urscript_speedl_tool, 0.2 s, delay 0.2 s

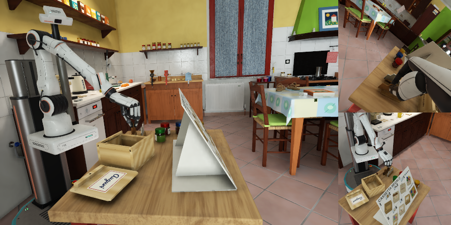R -213 293 1017, 9 100 -2, 99 -9 -7, 0, tips 22 57 176, 23 76 178, 9 62 95, -14 58 85, -30 57 76. Base. Camera 1122, -1 23 97, 100 6 0

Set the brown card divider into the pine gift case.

speedl(in_tool([-0.058, 0.017, -0.161, 0.01, -0.02, -0.11]), a=5)
rq_move(254)
set_thumb([0.000, 0.000, 0.000])
set_index([0.000, 0.000, 0.000])
set_middle([0.000, 0.001, -0.006])
set_ring([0.000, 0.002, -0.006])
set_little([-0.002, 0.002, -0.005])
set_base([0.000, 0.000, 0.00])
